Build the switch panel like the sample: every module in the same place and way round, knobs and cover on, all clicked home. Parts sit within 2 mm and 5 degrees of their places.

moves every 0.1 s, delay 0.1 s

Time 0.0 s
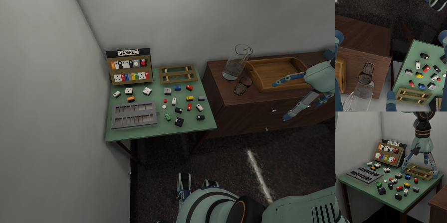C560 R611595317500600500401500513142t500418647i571541647m429541647e561507251

hold
B501502500
B504506500
B507512500
B511519500
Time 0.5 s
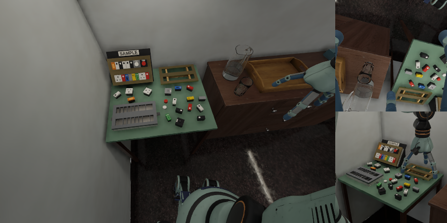C560 R611595318500600501401500513142t500418647i571541647m429541647e560507251

B515525500
B517529500
B519532500
B521534500
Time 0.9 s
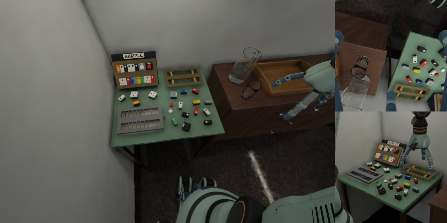C560 R611595318500600501401500514142t500418647i571541647m429541647e560507251

B521534499
B521534499
B520534500
B519532500
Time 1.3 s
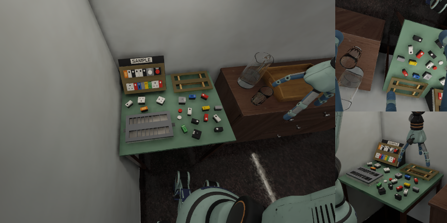C560 R611595317500600500401500514142t500418647i571541647m429541647e562507250

B517528500
B514524500
B511519500
B507512500
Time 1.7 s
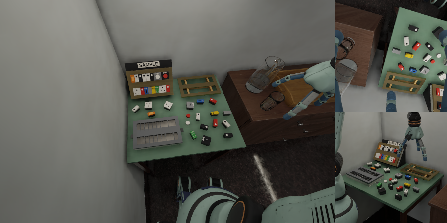C560 R611595317500600500401500514142t500418647i571541647m429541647e562507250

B504506500
hold
hold
hold
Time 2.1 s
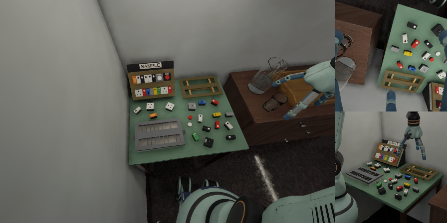C560 R611595317500600500401500514142t500418647i571541647m429541647e561507251

hold
hold
R500501500
R500507499e500507500
R500516499e500516500
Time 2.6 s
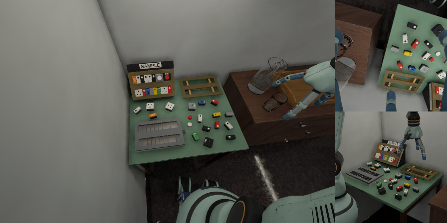C560 R611595317500600501401500514142t500418647i571541647m429541647e561507251

R500521499e500523500
R500521499e499523500
R500519501e499522500
R500514502e499518500
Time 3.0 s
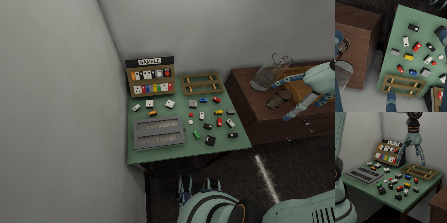C560 R611595317500600500401500514142t500418647i571541647m429541647e561508251

Re499510500
R500501500
hold
hold
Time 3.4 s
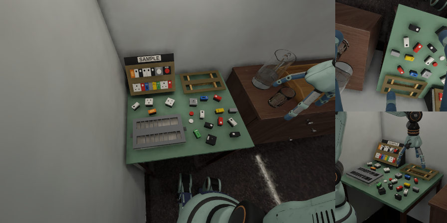C560 R611594317500600501401500514142t500418647i571541647m429541647e560508250

hold
R495500501500499500500t500505500i495497500m505497500
R490500502500497500500t500512500i490494500m510494500
R481500504500494500500t500511500i490494500m510494500
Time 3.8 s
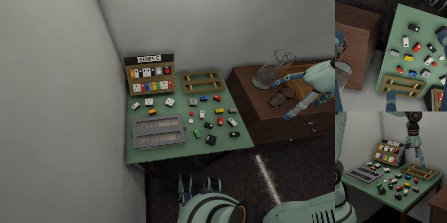C560 R609594317500600500401500512135t500424647i565538647m435538647e560507250

R472501505500491500500t500509499i491495499m509495499
R467500506500489500500t500506500i491495500m509495500
R464500507500488500500t500505500i490495500m510495500
R463500507500488501500t500506500i490494500m510494500
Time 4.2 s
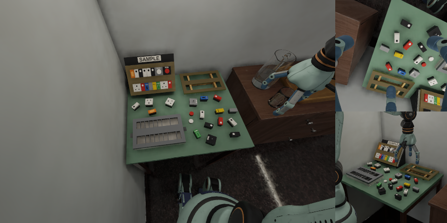C560 R595594320501600500400501496110t500434647i554531647m446531647e556506247

R463500507500488501500t500507500i490494500m510494500
R463500507500489501500t500508500i490494500m510494500
R464500507500489501500t500508500i490494500m510494500
R464500507500488501500t500508500i490494500m510494500
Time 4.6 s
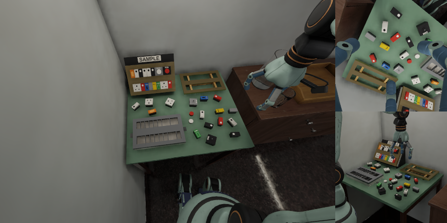C560 R581594323500600500402501481089t500442647i543525647m457525647e555506244

R463500507500488500500t500509500i490494500m510494500
R463500507500488500500t500509500i489494500m511494500
R463500507500489501500t500511500i489494500m511494500
R464500508500489501500t500512500i490494500m510494500
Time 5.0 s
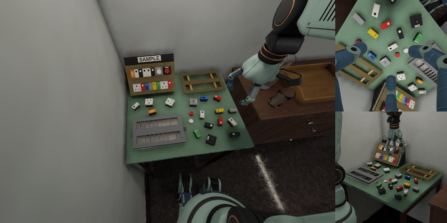C560 R565594326501600500407501464063t500453647i531518647m469518647e554506244

R464500508500488501500t500512500i495497500m505497500
R464500507500488501500t500512500i497498500m503498500
R463500507500488501500t500504499i493496498m507496498
R463501507500488501500t500518493i475486487m525486487
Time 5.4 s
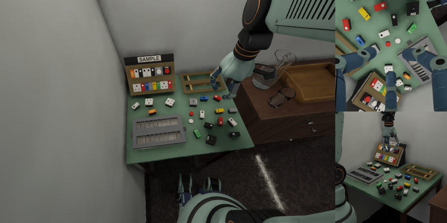C560 R547594329500600500416500446040t500469647i523513647m477513647e553506247

R463501507500489501500t500506499i494496498m506496498
R463500507500489500500t500518494i483490490m517490490
R463500507500488500500t500495503i514508506m486508506
R464501508500488501500t500494503
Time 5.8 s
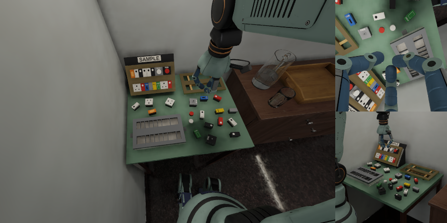C560 R533594332501600500425501434006t500483642i507504640m493504640e551507251

R464504507500488501500
R463510507500488501500
R463516507500489501500
R463525507500489501500
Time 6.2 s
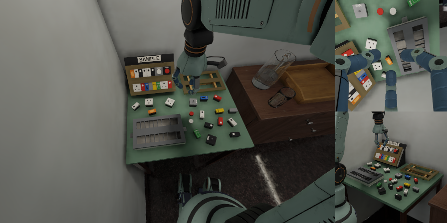C560 R517597335500600500438500421035t500474646i522513646m478513646e547509257

R464530507501488501500
R464536507500488501500
R463540507500488500500
R463543507500488500500
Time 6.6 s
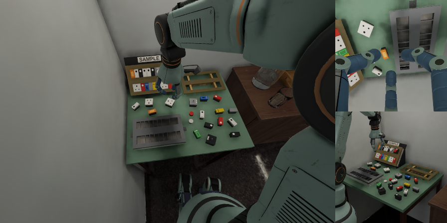C560 R499613339500600499455500411036t500474646i522513646m478513646e537516270

R464543507501489501500
R464544507501489501500
R465543507500489501500
R471541506500490501500
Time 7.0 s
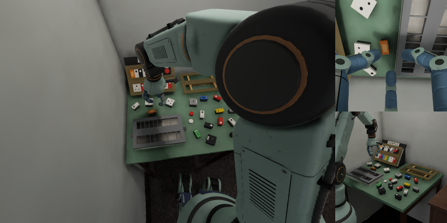C560 R483632342500600499471499404036t500474646i523513646m478513646e526527281

R477537504501493501500
R487531502501496500500
R495526501
R499519501
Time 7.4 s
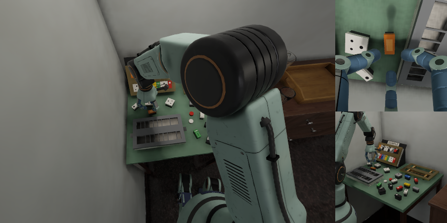C560 R477645343501600500478500402036t500474646i522513646m478513646e520533286

R500512500500500501500
hold
hold
R500500500
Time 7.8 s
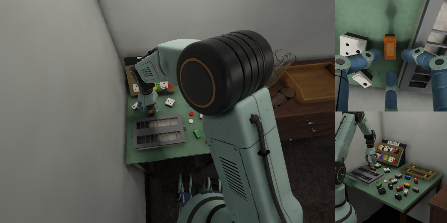C560 R477650343500600500478500402036t500474646i522513646m478513646e519536288

hold
R500501500
R500503500
R500505501
R499510501
R499514501
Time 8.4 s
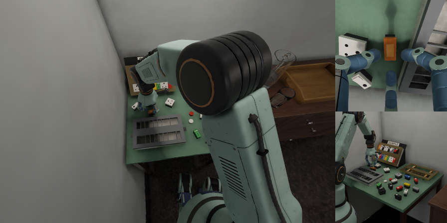C560 R476651344500600500478500402036t500474646i522513646m478513646e518537289

R500516500
R500515500
R500509500
hold
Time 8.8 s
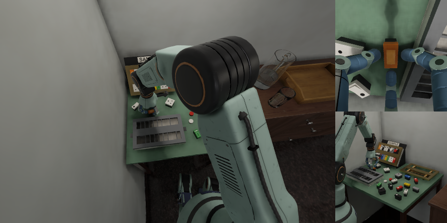C560 R476657344500600500478500402036t500474646i523513646m478513646e517540291

hold
hold
R500501500t500505500i496498500m504498500
R500502500
Rt500505500i496498500m504498500
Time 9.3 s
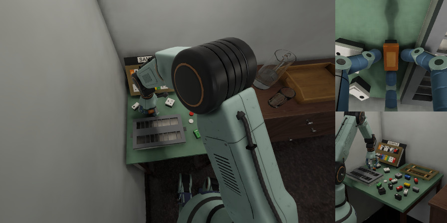C560 R476658344500600500478500402030t500477646i520512646m480512646e517540291

Rt500505500i496498500m504498500
Rt500505500i496498500m504498500
Rt500499500i498499500m500499500
Rt500505498i494496497m506496497
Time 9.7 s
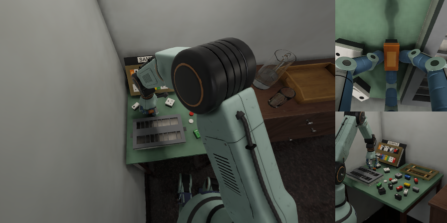C560 R476658344500600500478500402025t500480647i518511647m482511647e517540291

Rt500510495i487492493m513492493
R500499500t500515493i483490490m518490490
R500491500m516491491
R500480500
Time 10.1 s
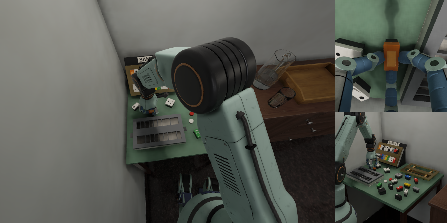C560 R476657344500600500478500402020t500482646i516510646m485508645e517540290

R499470498500505500500i485489491m513493493
R496465496500511500500
R492470491500523499500
R489479487500534499500
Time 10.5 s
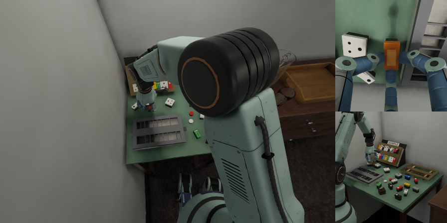C560 R474644342500600500461500408020t500482646i516510646m486508645e519533285

R487490484500543499500
R486496482500548499500i486488491m512494494
R485500481499550499500
R485500481499551499500
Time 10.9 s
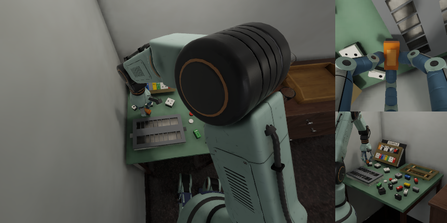C560 R469641335501600500416501446020t500482646i516510646m486508645e518531282

R485501482499550499500
R486502483499548499500
R488506485499541499500
R491510488499531500500
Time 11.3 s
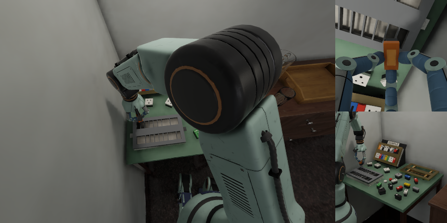C560 R463642327501600498401502515020t500482646i516510646m486508645e515530280

R494511493499518501500i486487491
R498509497500508500500
R500505499500503500500t500511495i489488493m509495496
R500502500t500509496i491490495m506497498
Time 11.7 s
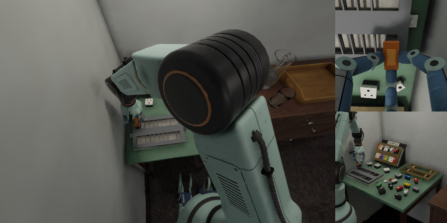C560 R461646325501600497407502538020t500482646i516509646m486508645e513532280

hold
Ri491490494
Ri490490494m506496497
R500502500498500500500
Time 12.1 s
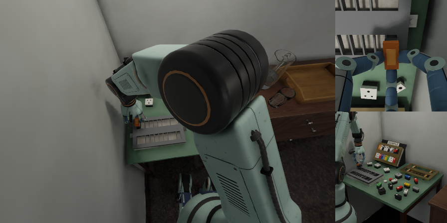C560 R461646325500600497408502538020t500481646i517509646m486509645e513532280

R499504501496501499500
R499506502495501499500
R499506502495501499500
R499505501495501499500
